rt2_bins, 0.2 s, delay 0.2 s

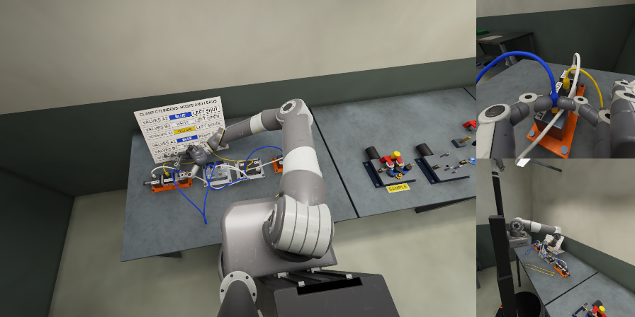R 435 395 94, -43 85 -30, 90 42 -10, 6, tips 0 -17 157, 30 106 172, 0 12 160, -30 95 176. Base. Head -7 62. Camera 5 150 981, 47 -6 -88, -13 -99 0

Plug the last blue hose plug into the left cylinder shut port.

0 130 125 127 128 128 128 255 128 128 128 128 128 128 128 128 128 128 128 128 128 128 128 128 128
